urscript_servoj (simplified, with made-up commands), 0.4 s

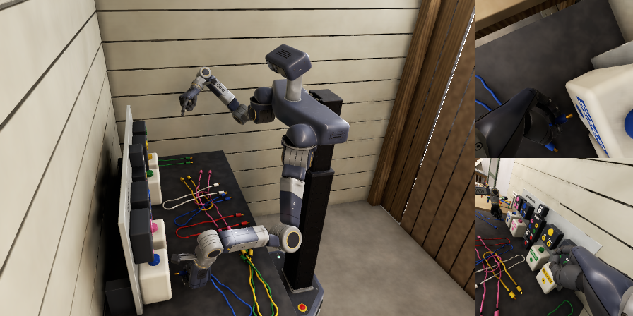R joints 82 69 -38 80 105 -103 -35, 406 -428 333, 12 32 -94, 76 58 30, 0, tips 33 78 94, 29 110 121, 6 41 64, -10 38 59, -22 37 54. L joints 57 42 -43 73 45 -94 90, 528 358 57, 30 -76 -58, 0 -61 79, 9, tips 15 -33 124, 24 -57 126, 7 -56 125, -10 -43 56, -22 -42 51. Torso joints 605. Base. Camera 567 1184 1014, -22 -83 -51, -97 24 2
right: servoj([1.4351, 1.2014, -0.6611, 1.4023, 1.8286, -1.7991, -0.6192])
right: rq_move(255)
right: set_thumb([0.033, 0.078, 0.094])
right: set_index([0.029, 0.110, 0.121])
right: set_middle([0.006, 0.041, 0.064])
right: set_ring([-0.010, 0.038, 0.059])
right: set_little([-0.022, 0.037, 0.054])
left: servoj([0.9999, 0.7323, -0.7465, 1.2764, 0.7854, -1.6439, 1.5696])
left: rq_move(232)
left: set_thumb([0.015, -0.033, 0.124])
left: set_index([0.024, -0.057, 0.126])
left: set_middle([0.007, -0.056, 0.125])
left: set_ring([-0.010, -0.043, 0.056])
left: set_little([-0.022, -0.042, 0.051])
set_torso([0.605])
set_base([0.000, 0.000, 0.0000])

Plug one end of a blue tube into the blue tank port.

right: set_thumb([0.033, 0.079, 0.095])
left: servoj([0.9222, 0.8176, -0.7364, 1.1542, 0.8063, -1.6576, 1.5754])
left: rq_move(255)
left: set_thumb([0.017, -0.048, 0.119])
left: set_index([0.022, -0.049, 0.122])
left: set_middle([0.006, -0.049, 0.122])
left: set_ring([-0.010, -0.043, 0.055])
left: set_little([-0.021, -0.042, 0.051])
set_base([0.000, 0.000, -0.0001])
